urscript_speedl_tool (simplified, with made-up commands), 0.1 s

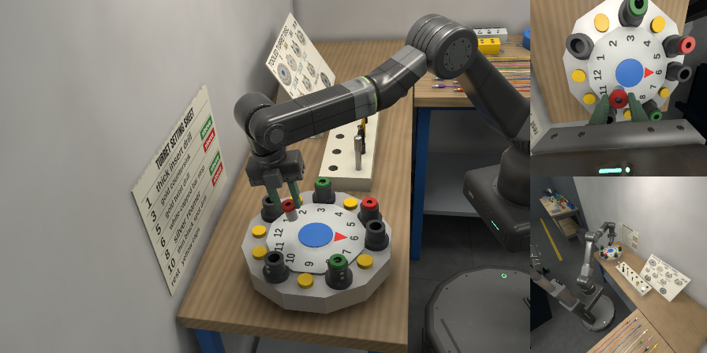R -45 700 827, 15 99 -1, 98 -15 -16, 32. Base. Camera 895, -8 60 80, 99 13 0

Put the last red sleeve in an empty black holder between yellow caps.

speedl(in_tool([-0.213, -0.063, -0.014, -0.06, 0.00, 0.01]), a=5)
rq_move(213)
set_base([0.000, 0.000, 0.00])
